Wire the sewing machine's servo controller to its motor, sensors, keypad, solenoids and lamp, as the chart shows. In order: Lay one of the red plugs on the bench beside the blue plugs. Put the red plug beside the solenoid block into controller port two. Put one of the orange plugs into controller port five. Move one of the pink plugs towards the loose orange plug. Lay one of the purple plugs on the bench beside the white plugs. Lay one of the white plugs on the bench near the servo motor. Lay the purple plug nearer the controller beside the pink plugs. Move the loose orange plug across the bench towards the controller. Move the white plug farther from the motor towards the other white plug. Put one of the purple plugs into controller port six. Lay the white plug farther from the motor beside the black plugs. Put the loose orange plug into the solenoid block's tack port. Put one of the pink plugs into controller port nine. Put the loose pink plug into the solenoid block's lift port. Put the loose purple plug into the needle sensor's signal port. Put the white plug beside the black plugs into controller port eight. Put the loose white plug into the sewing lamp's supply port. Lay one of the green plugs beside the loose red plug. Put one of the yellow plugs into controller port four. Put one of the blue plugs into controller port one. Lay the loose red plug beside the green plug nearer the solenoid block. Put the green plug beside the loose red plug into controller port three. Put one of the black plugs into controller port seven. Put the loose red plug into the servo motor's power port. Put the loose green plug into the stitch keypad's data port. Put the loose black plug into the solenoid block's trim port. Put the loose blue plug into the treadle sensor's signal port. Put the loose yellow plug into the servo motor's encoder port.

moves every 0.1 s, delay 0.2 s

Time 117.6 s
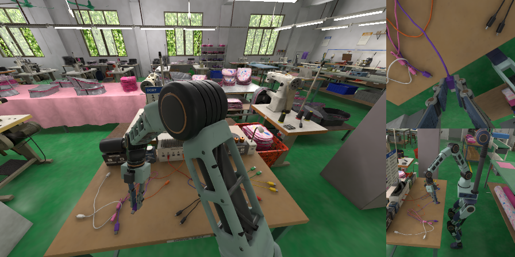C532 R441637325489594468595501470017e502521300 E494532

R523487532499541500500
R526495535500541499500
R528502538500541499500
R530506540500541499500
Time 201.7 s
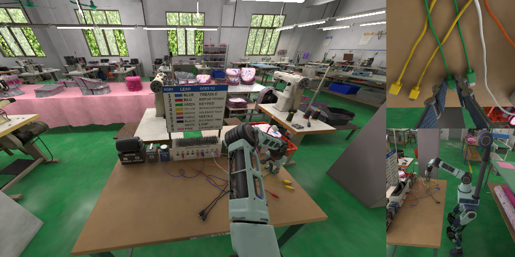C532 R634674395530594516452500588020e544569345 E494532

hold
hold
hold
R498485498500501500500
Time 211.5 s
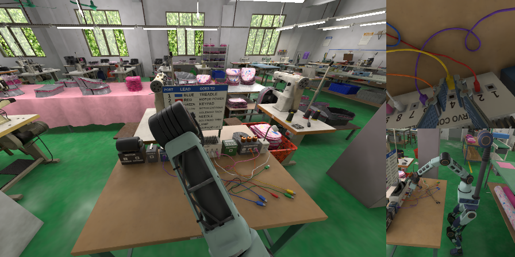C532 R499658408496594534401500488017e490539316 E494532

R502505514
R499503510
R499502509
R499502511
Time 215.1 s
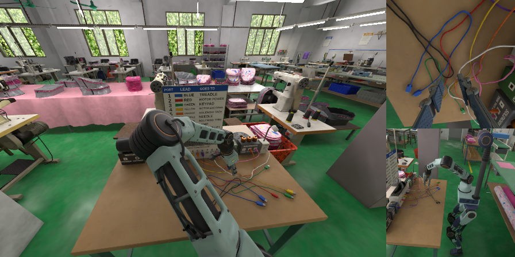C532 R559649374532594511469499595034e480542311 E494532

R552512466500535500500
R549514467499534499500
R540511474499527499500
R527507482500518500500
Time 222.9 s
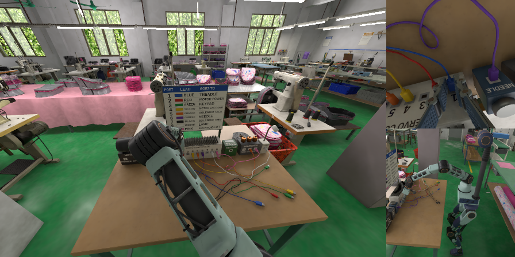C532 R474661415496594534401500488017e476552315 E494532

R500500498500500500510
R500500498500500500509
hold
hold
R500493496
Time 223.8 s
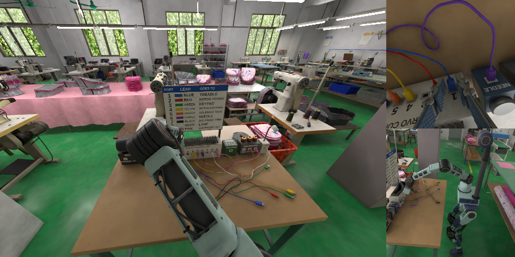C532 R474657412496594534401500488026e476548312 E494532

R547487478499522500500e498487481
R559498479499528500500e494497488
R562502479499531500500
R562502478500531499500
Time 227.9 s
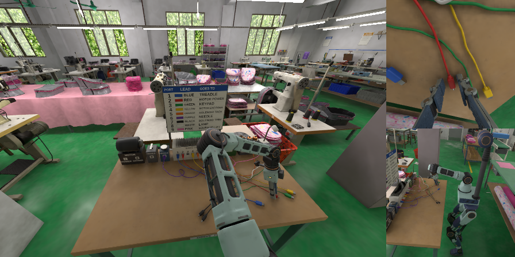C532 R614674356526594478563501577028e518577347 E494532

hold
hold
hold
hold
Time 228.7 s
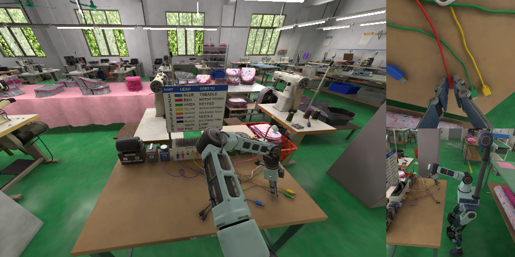C532 R614670357527594479562500578013e517576346 E494532

R470459533499475500500
R468464536499472499500e472476482
R473474542499468500500e481479484
R481486546500465500500e495482489
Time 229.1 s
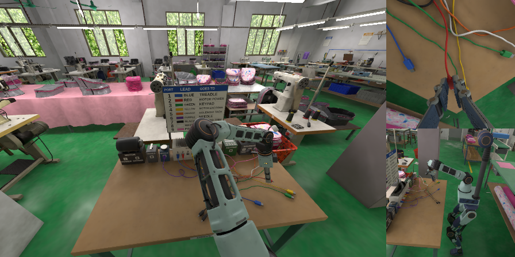C532 R604652368532594488535500594013e507563340 E494532

R501505546500466500500e516491501
R518520544500468500500e533499510
R524530538501473501500e539505513
R522532531502477501500
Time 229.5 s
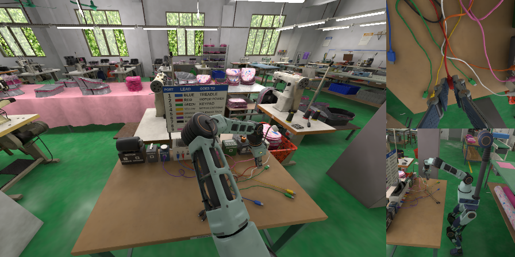C532 R599649388535594504485501599013e505556336 E494532

R519532525502481500500
R518532522501483500500
R512528515501488500500
R507522508501494500500
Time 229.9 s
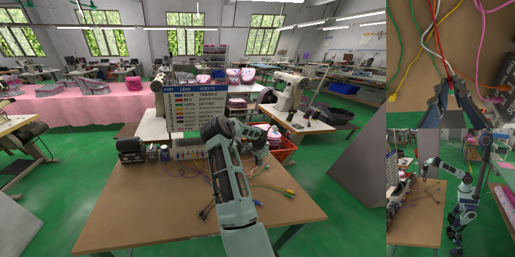C532 R609664402530594516451501587013e524562343 E494532

R503518503501498500500
R501515501
R500509500
R500504499500500500500
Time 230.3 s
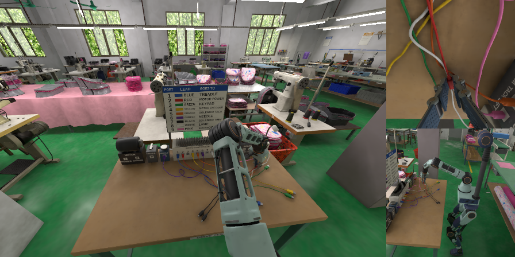C532 R611672405529594519446500584013e528565344 E494532

hold
hold
R500502499499500500510
R500502499499500500508
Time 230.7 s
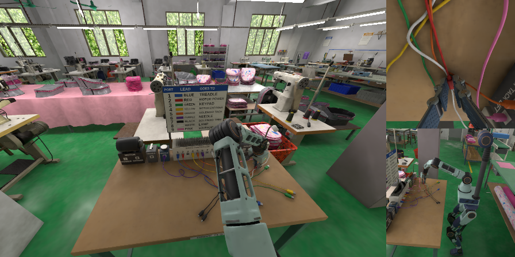C532 R611673405529594519446500584013e529566345 E494532

hold
hold
R499500499
R496491496
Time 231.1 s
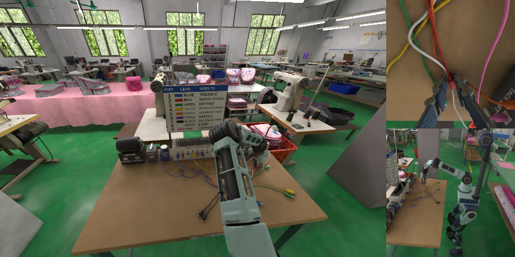C532 R611673405529594519446500584021e529566345 E494532

R494479492500500500513e490485494
R497466490e489478491
R503463492e496479491
R523471501e514492497
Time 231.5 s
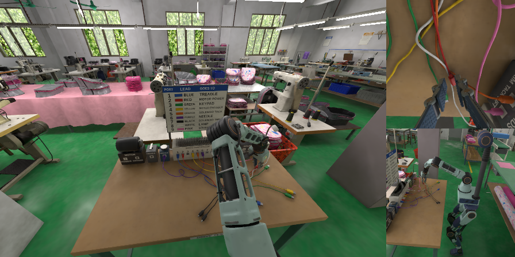C532 R609665402529594519445500584029e526560342 E494532

R539484509e531509505
R538496511499500501500e532516507
R527501508
R513501504
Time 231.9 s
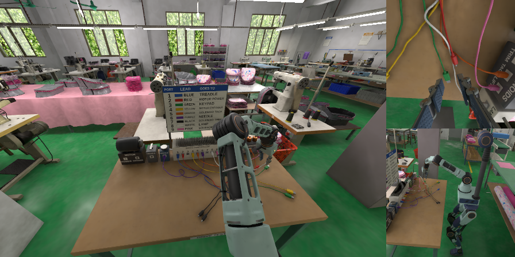C532 R622656404529594518446501584034e535561343 E494532

R504500502
hold
hold
R503514498501498500500
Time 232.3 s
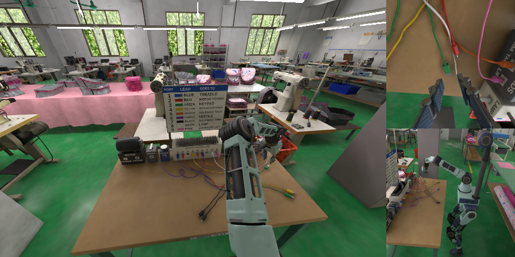C532 R625656405528594518446500584034e538563343 E494532

R505527497
R506531496500498500500
R503526499
R501520499
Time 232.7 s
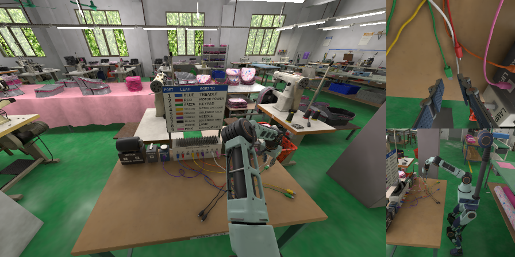C532 R627664404528594519444500583034e540564344 E494532

R500518499
R500510500
hold
R500500500
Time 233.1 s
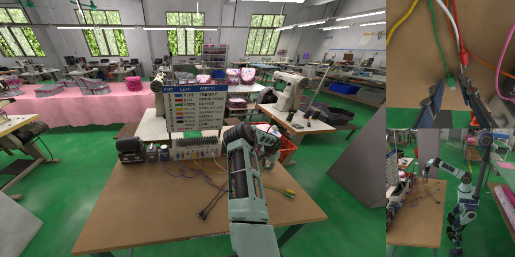C532 R627673404528594519443500582034e543569345 E494532

hold
hold
hold
hold
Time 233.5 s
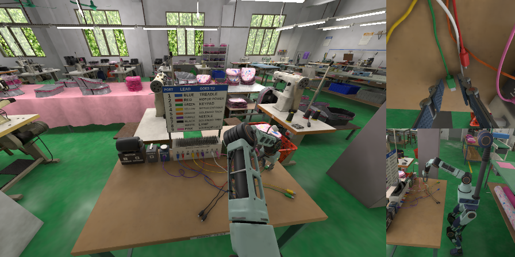C532 R627673404528594520443500582034e543569345 E494532

R500500500500500500466
hold
hold
hold
hold
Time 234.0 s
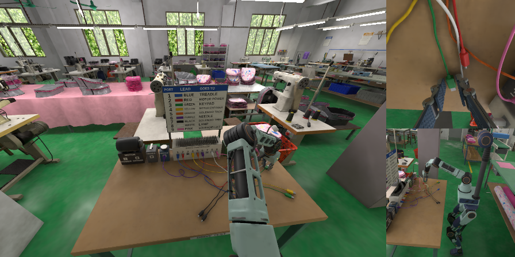C532 R627673404528594520443500582018e543569345 E494532

hold
hold
hold
R498486498500499500500
R495472494500497500500e491479494
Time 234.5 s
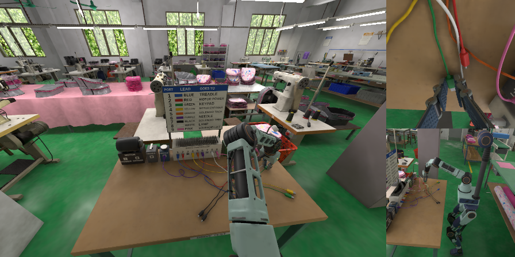C532 R627673404528594520443500582017e543569345 E494532

R487465482500493500500
R480468471499488500500
R474467466499486500500
R471468466499486500500
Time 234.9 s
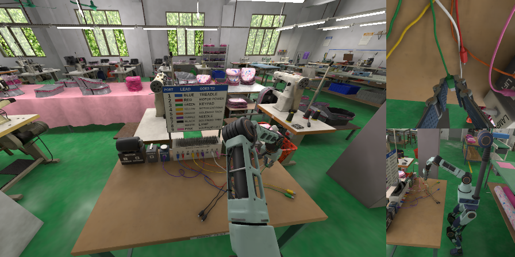C532 R625664400527594522439500579017e539560342 E494532

R467470469499488500500
R462472473499489501500e479462468
R459475478498491501500
R456475481498492500500
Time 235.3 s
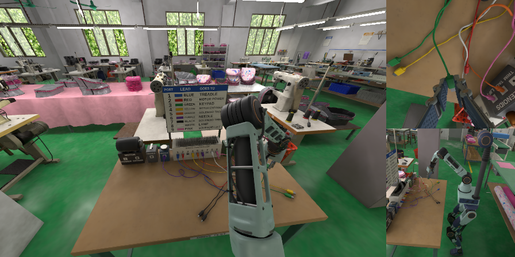C532 R612650386523593527424500565017e533537328 E494532

R455475482499492500500
R455476482499492501500
R454476482499493501500
R454476483499493500500
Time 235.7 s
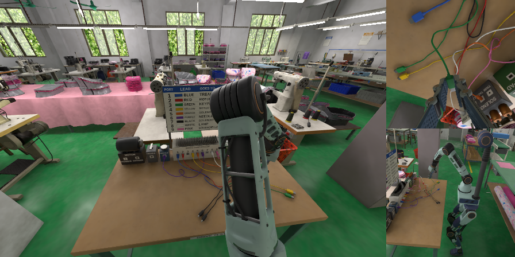C532 R594639377519594530416500554017e523523313 E494532

R453479486499492500500e481483459
R450483490499492501500e483487462
R448490497499493500500e484492471
R447497504499492500500e484497481
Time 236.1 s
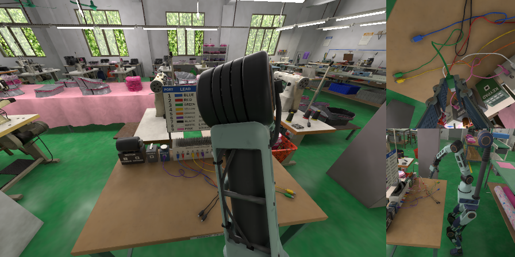C532 R574629370515594531410500544017e515514294 E494532

R448504511500492500500e483502493
R448508514500493501500e482505499
R449509515500493501500e482507502
R448510515500492501500
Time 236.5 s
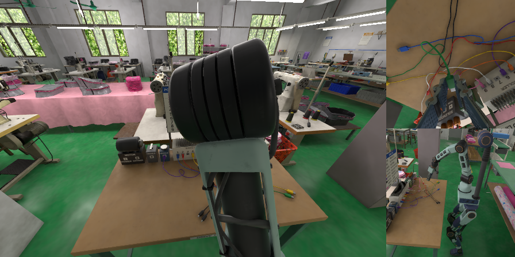C532 R551628370512594532406501534017e508512285 E494532

R448510515500492500500
R448510516501492500500
R449511517501491501500
R449514518500489501500
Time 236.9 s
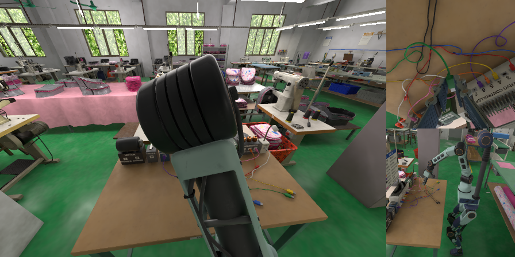C532 R529632377509594533403501523017e498516286 E494532

R450519520500486501500e485514517
R451524523500484501500
R456527528500485501500
R463528533500487501500
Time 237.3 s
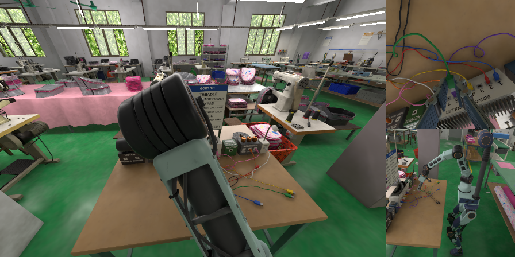C532 R507638385503594533400501507017e491522291 E494532

R476527536501491501500
R488526536501496501500
R497522528
R499518520
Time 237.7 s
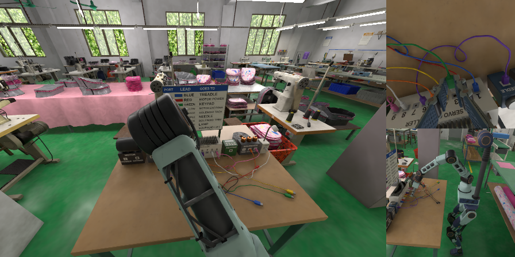C532 R491650398497594533401501489017e486532305 E494532

R500509510
hold
hold
hold
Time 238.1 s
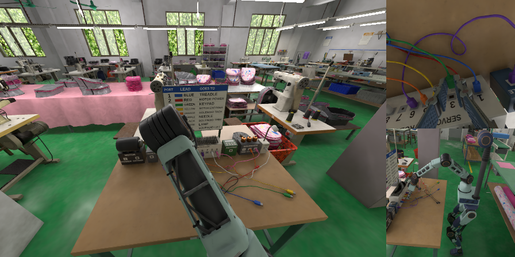C532 R489658407496594533401500488017e485540313 E494532

R501500501
R503501506
R507502514e501509509
R507503518e501512512
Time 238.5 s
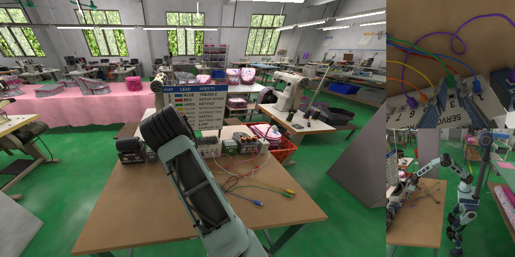C532 R490658407496594534401500488017e485540314 E494532

R503503516
R500504511
R499504508
R499503506
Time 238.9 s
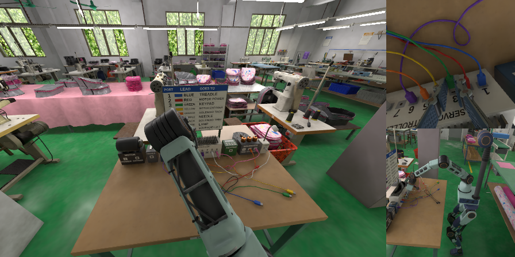C532 R492659414496594533401500488017e486544318 E494532

R499501506
R500500505
hold
hold
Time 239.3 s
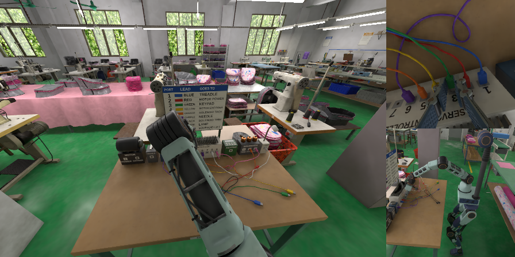C532 R491660417496594533401500488017e486547320 E494532

R499500508
R498501512
R497501514
R497501517
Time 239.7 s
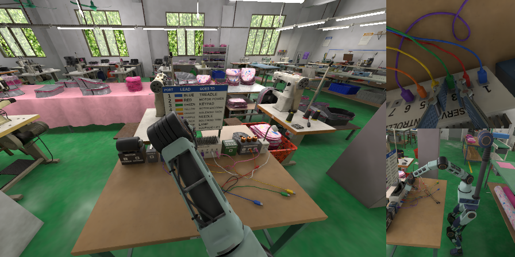C532 R491660418496595532401500488017e486548321 E494532

hold
hold
hold
R497501512
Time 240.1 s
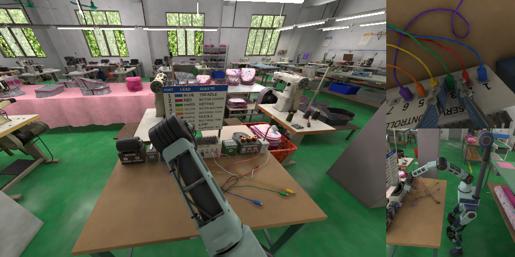C532 R491660420497595531401500488017e486550323 E494532

R497501514
hold
hold
R498501506
R499500499
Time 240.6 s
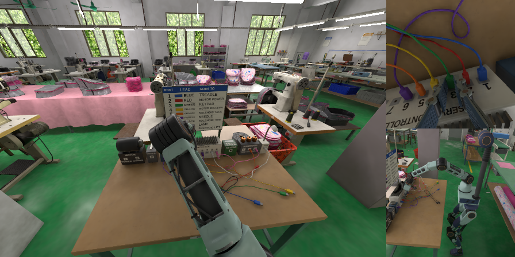C532 R491660420497595530401500488017e485551324 E494532

R499500497
hold
hold
R500499499500499500510
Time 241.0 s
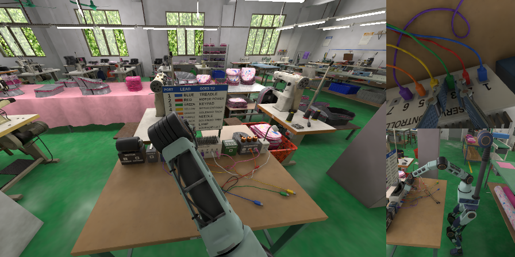C532 R491660418496594533401500488017e486548321 E494532

R500499499500499500509
R500499499
hold
R500498499
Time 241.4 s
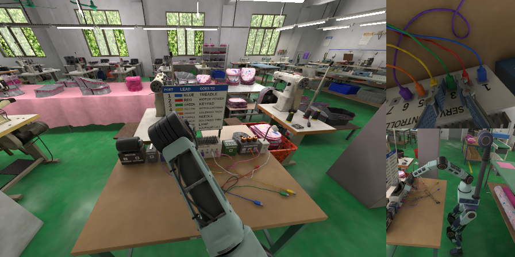C532 R491660418496594533401500487027e486548321 E494532

R501488494
R502477487500500500504
R504469477500496500500e505471477
R505470469500489500500e514465475
